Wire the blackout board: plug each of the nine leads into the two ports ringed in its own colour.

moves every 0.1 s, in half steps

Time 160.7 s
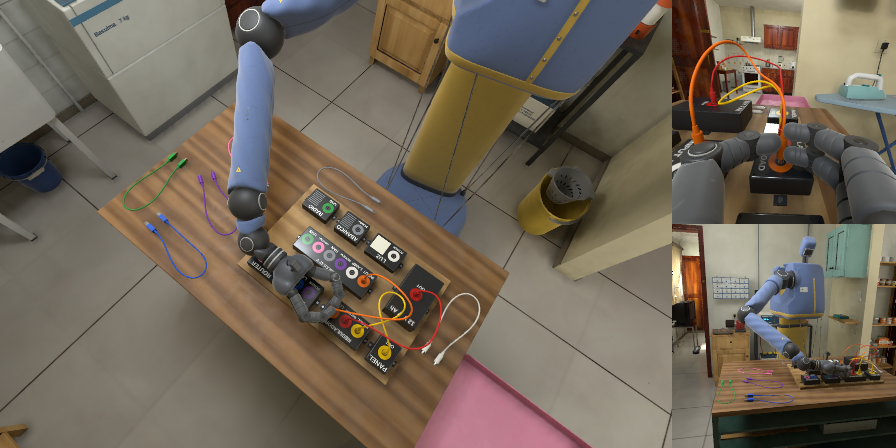C565 R515712290578517439438500421001t500485659i515508660m485510661e465648449

R502500502
R504504503t500516490i500488493m500486492
R504506503t500517489i500486492m500484491
R502510502500500500500t500519488i500485491m500483490
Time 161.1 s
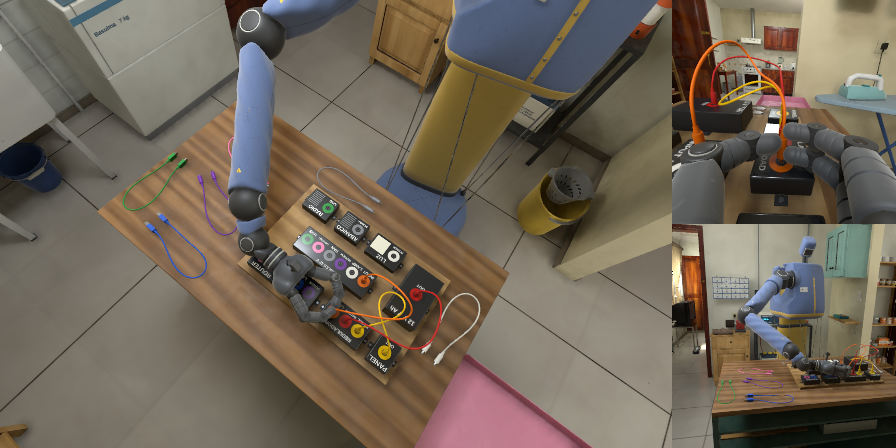C565 R515712290578516439439500421001t500485659i515508661m485510661e465649449

R502512502t500520487i500484490m500482489
R502518502
R502522502
R499522504
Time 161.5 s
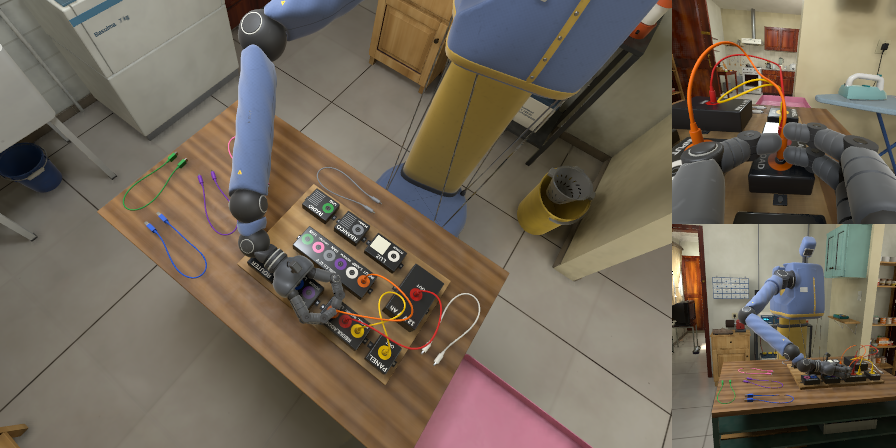C565 R515713290578516439439500421001t500486660i515508661m485510661e466649448

R501524504
R501528504
R501526504
R501530504
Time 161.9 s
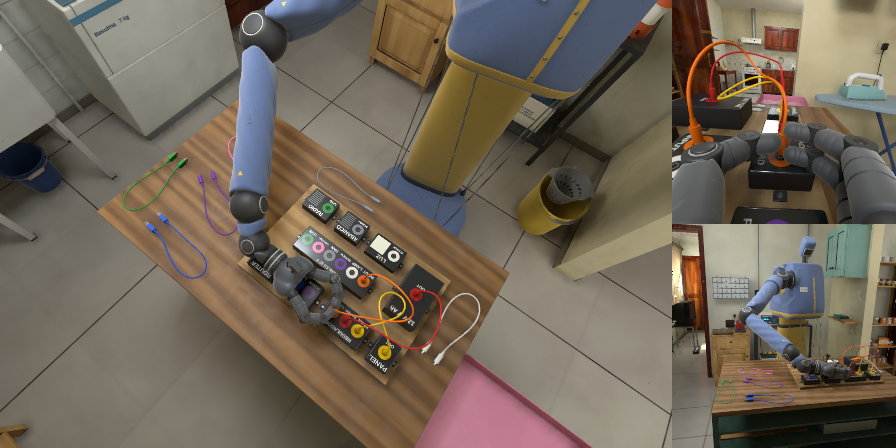C565 R515715290578516439439499421001t500485660i515509661m485510661e466650447

R501534504502500498500
R501538504
R502500502502500498500
hold
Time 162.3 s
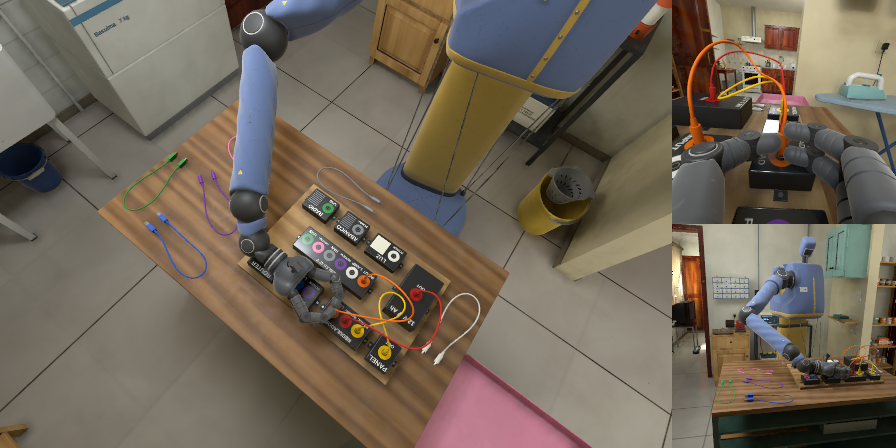C565 R515714290578517439439499421001t500485660i515509661m485510661e466650447

hold
hold
hold
hold
hold
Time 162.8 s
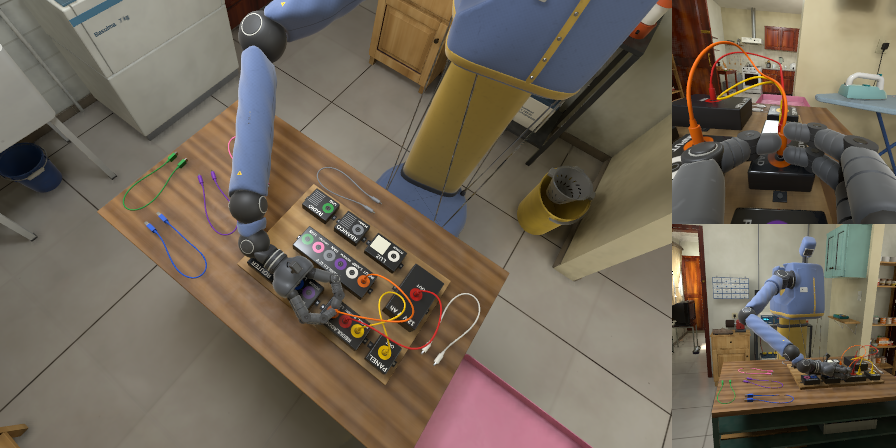C565 R515715290578516439439499421001t500485660i515509661m485510661e466650448

R501490504
R501480504502500498500
R499470504
R499470506m500482490
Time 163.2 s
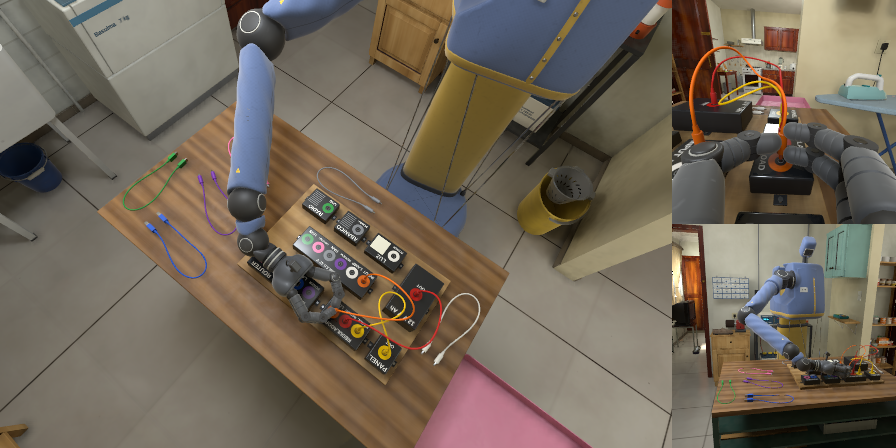C565 R514712290578516440439501421001t500485660i515509661m485510662e465649449

R501480504t500518488i500485490m500483490
R504490503
hold
hold
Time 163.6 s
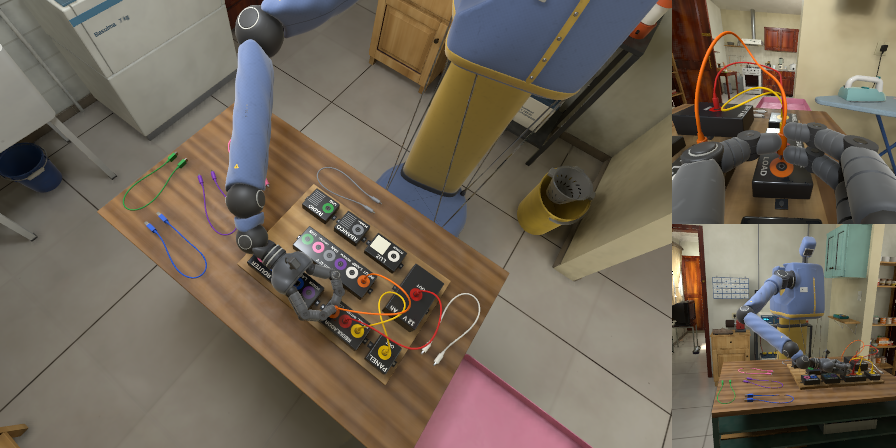C565 R514709291578516440439501421001t500485660i515509661m485510662e464648450

hold
hold
hold
R502488500
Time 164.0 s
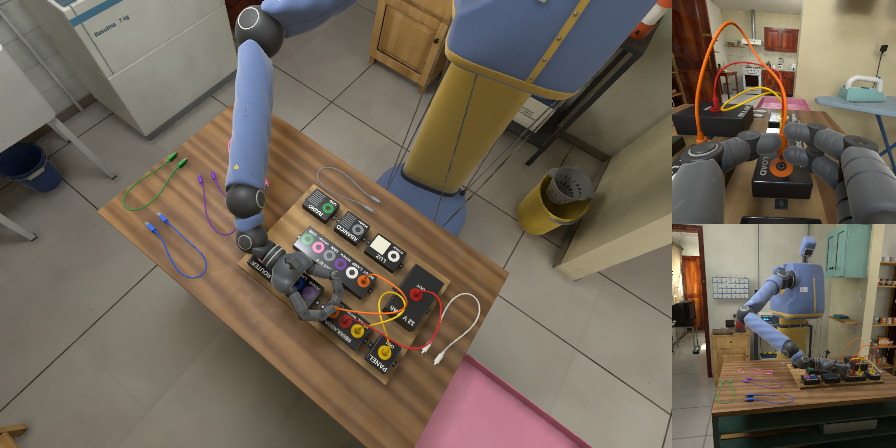C565 R514709291578516440439501421001t500485660i515509661m485510662e464648450

R502474500499498504500
R499452496494494517500
R494436489492492529500
R486436471495490544500t500519487i500484490e481416453
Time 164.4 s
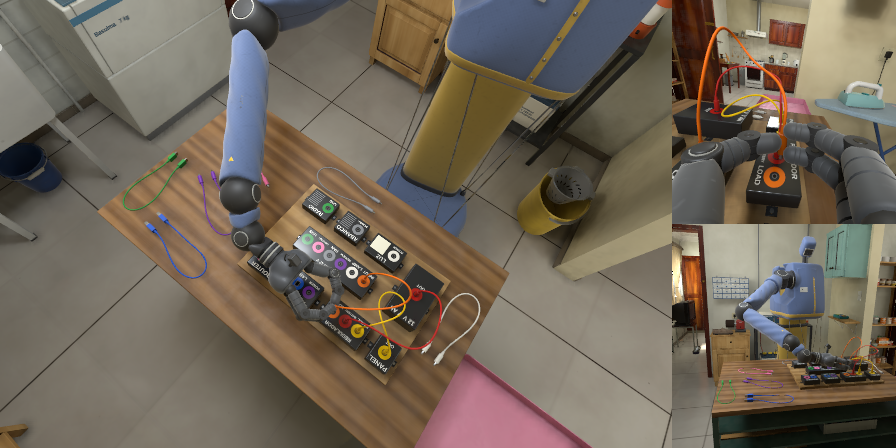C565 R513701289578523441442492419001t500485660i515509661m485510662e461640449

R474448450496488558500t500521486i500483489m500481489e495420425
R459466428499484567500e516428393
R453486419504482572500e535434368
R461502429508480571500e542424366
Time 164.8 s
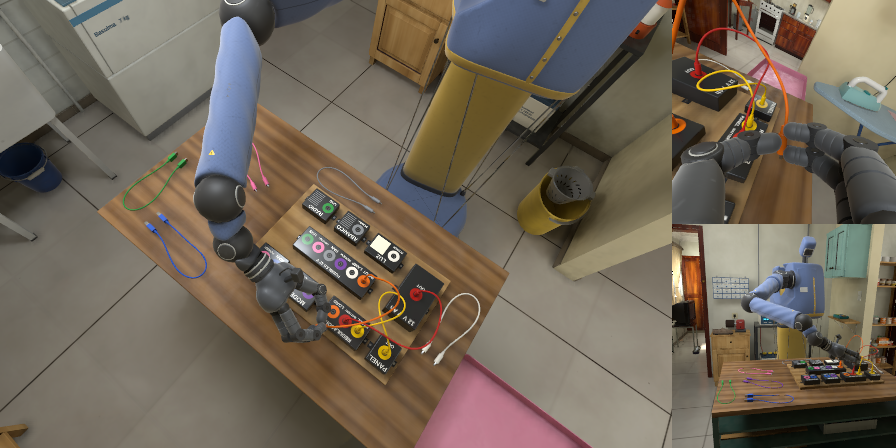C565 R504695276566554448460467414001t500486660i515509662m485510662e463625430

R472516447513478568500
R479532463517474569500
R489550475521468576500
R497570487525464579500
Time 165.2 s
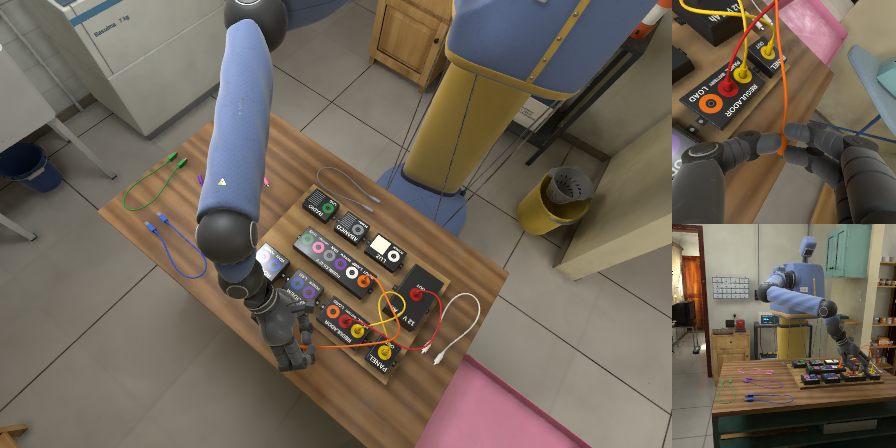C565 R498704267540585466495465407001t500486660i515509662m485510662e473608405

R503578495530462575500e614446360
R504578501529464567500
R504570501527470557500
R504562503522478543500
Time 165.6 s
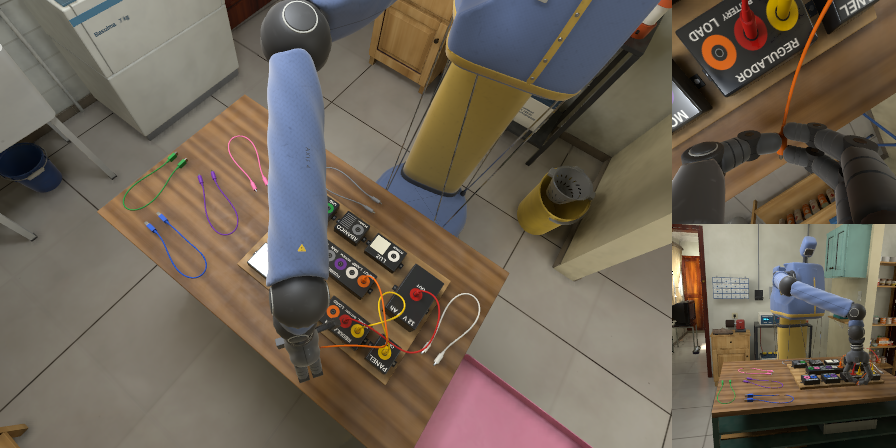C565 R497721267502599489532489406001t500486660i515509662m485510662e494600381

R505542503515488528500
R503524505507496514500
R504510503
hold
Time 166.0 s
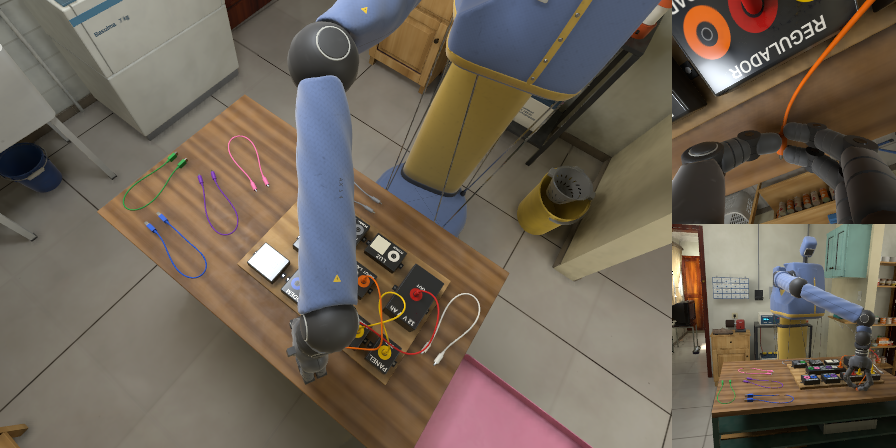C565 R497727267490599496538500407001t500486660i515509662m485510662e503602374

hold
hold
hold
hold
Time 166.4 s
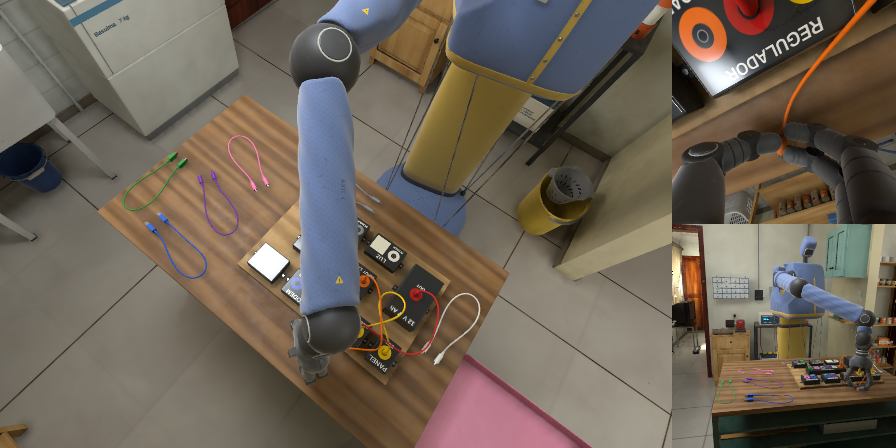C565 R497727267490599496538500407001t500486660i515509662m485510662e504603373

hold
hold
R501496504
hold
hold
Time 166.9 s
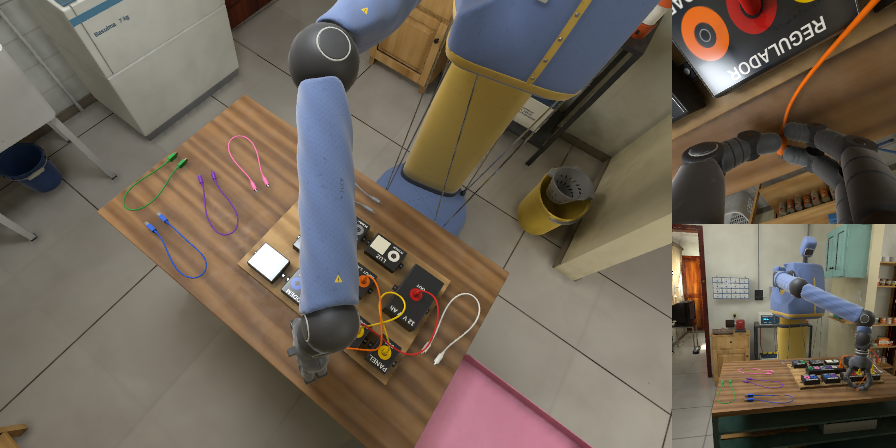C565 R497727268490599496538500407001t500486660i515509662m485510662e503603374

hold
hold
R504500503
R504502503
R502506502
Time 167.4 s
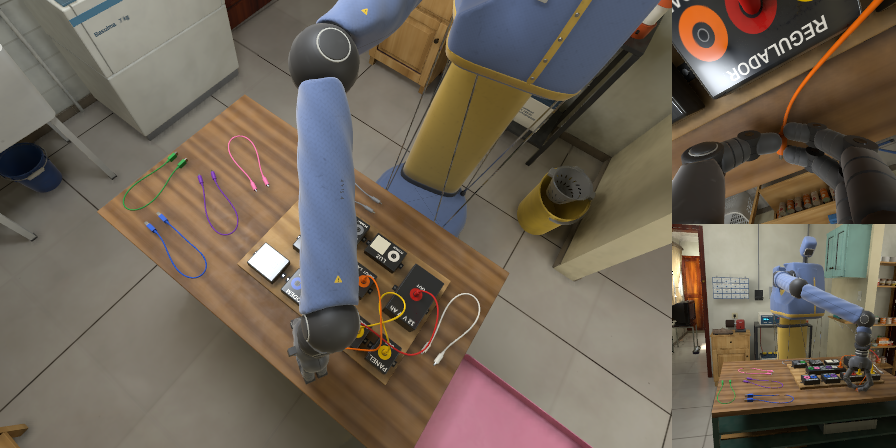C565 R497728268490599496538500407001t500486660i515509662m485510662e504603373

R502506502
R504506503
R504506501
hold
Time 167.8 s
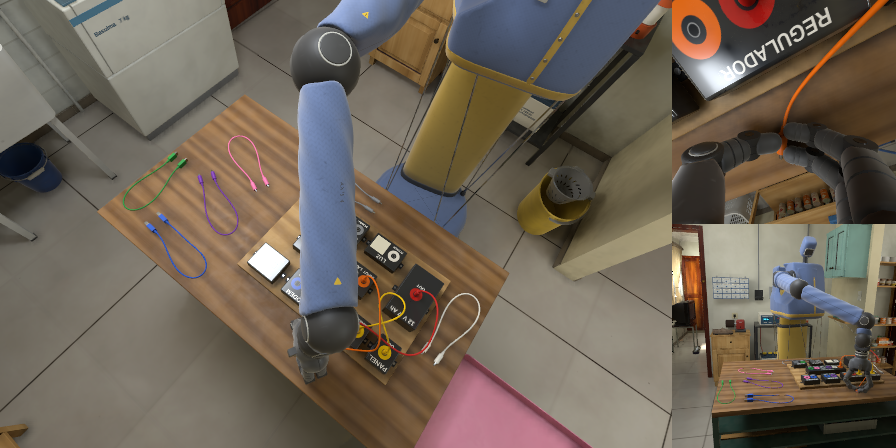C565 R497730267490599496538500407001t500486660i515509661m485510662e504604373

R504496503
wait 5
Rt500520486m500482489
R502496502t500510494i500492495m500491495
Rt500499500i500500501m500499500
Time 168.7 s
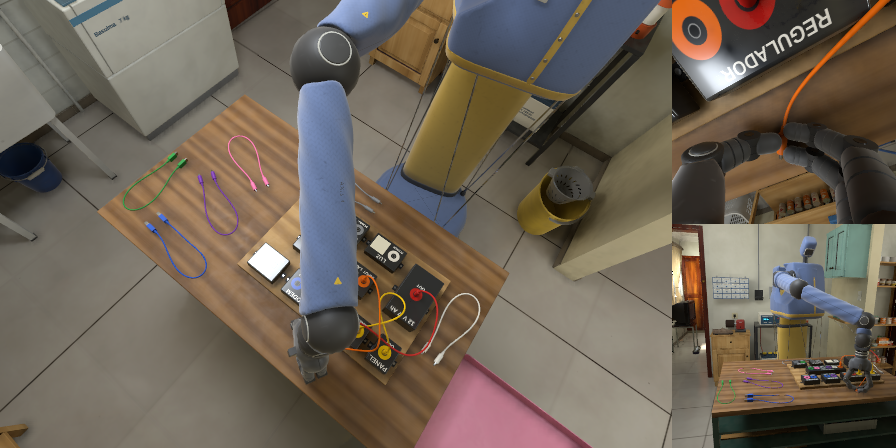C565 R497730268490599496538500407001t500485660i515509662m485510662e504604373

Rt500498500i500502500m500502500
Rt500497500i500503500m500503500
Rt500496500i500505500m500505500
Rt500493499i500510499m500509499
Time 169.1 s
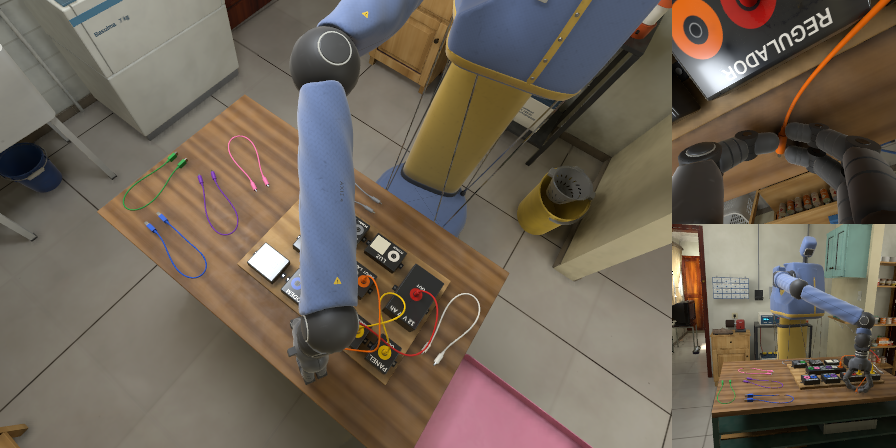C565 R497730268490599496538500407007t500482660i515511662m485513662e504604373

Rt500490499i500514499m500512499
Rt500494499i500511499
Rm500506499
Rm500502499
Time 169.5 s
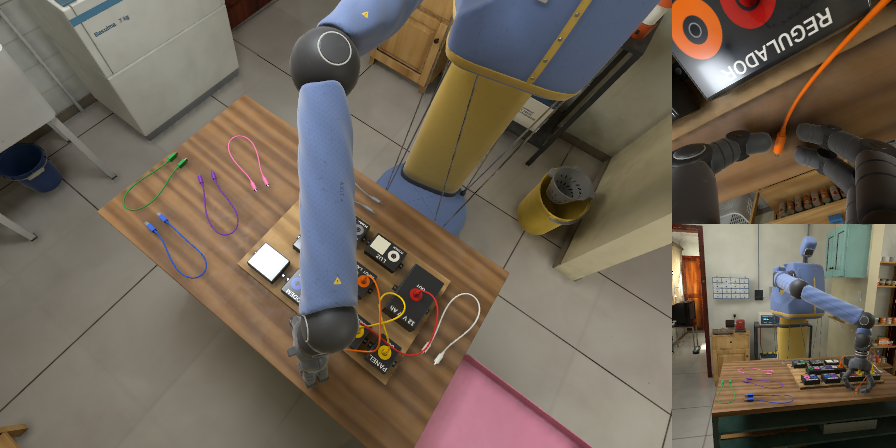C565 R497730268490599496538500407027t500474659i515524661m485524661e504604373

hold
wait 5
R504494503
hold
R502490502
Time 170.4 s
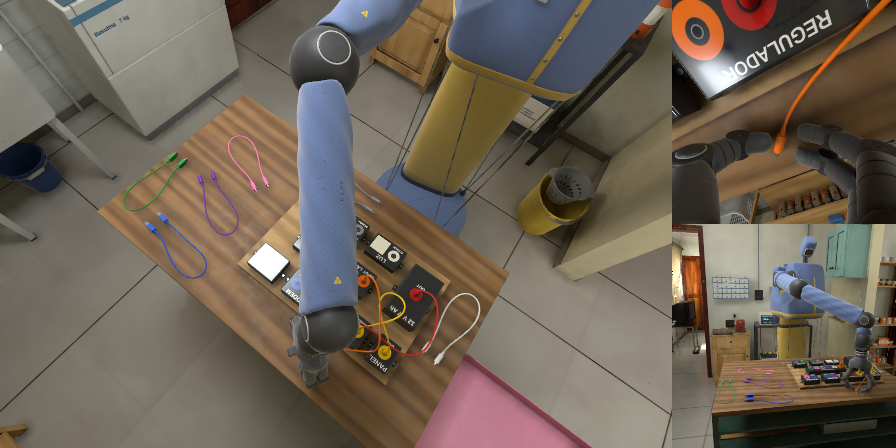C565 R497729268490599496538500407028t500474659i515525661m485524660e504604373

R500486500
R495476497
R489466496
R479456492
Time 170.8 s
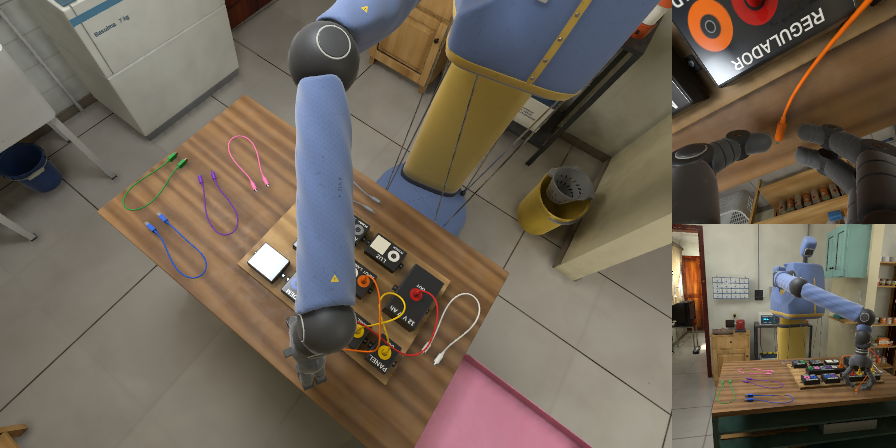C565 R494724267490599496538500407028t500474659i515525661m485524660e503602373

R471454490
R473460490
R479472494
R489482496
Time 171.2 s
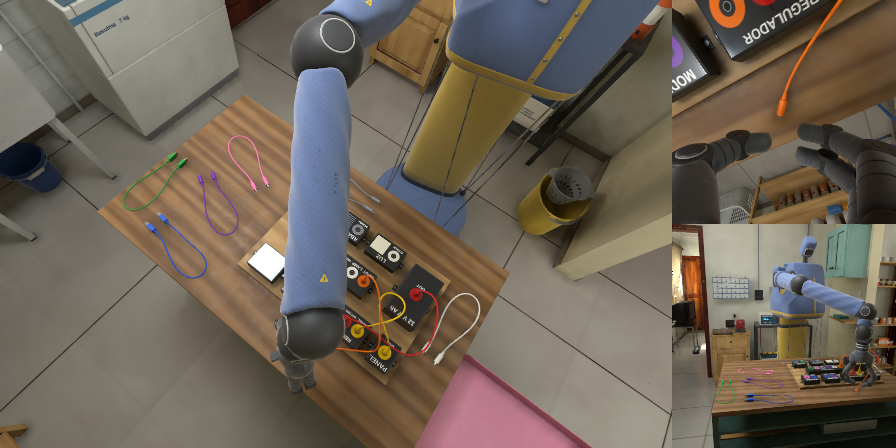C565 R489718264490599496538500407028t500474659i515525661m485524660e505598372

hold
hold
hold
R511508508500504502500t500502499i500499499
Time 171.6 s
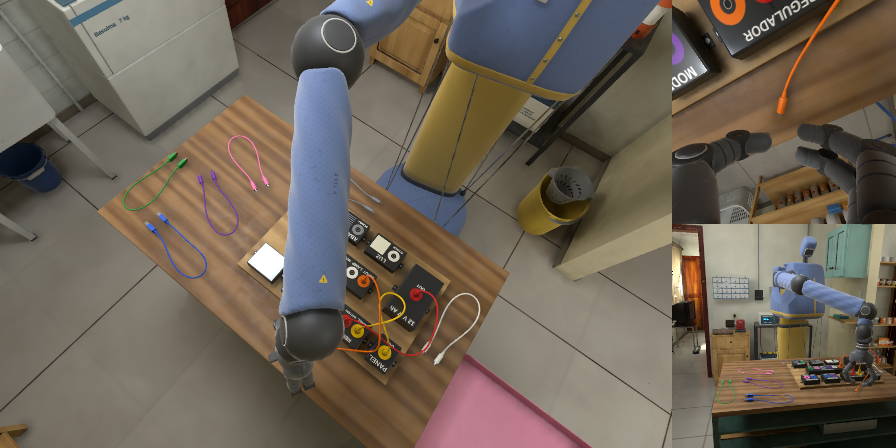C565 R488717264490599496538500407028t500474659i515525661m485524660e505598372

R520520512500510502500t500504498i500497498m500498499
R533526517500518500500t500502500i500498500m500498500
R539524520500522500500t500504499i500497499m500497499
R535524519500518502500t500507497i500494498m500494498
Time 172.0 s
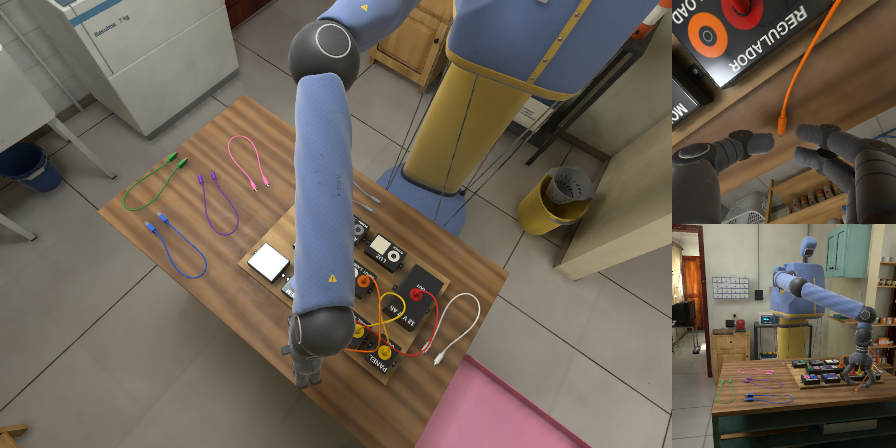C565 R494722267489599497527500404023t500477658i515522660m485523660e504601373

R528524514500512502500t500499500i500500501m500500501
R517522508500506500500i500502501
R507520504t500495502
R502516502
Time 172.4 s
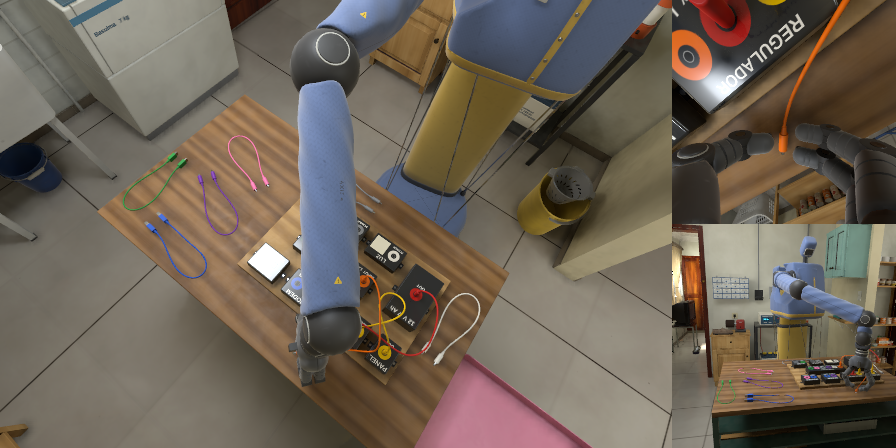C565 R497728269488599498521500402023t500476658i515522660m485522660e504605373

R504514503
R504508503
R502504500
R502500500
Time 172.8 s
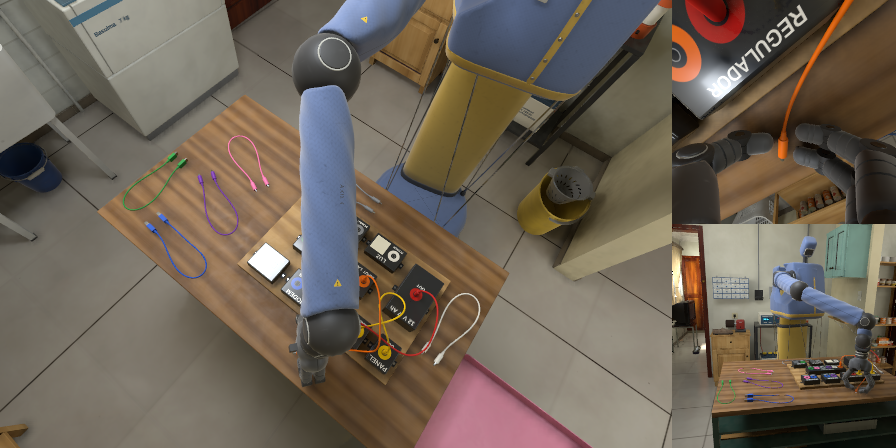C565 R497731268488599498521500402024t500476658i515522660m485522660e505607373

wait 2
Rt500506501i500496501m500495500
hold
Rt500506500i500496501m500494500
Rt500504500i500496501m500494500
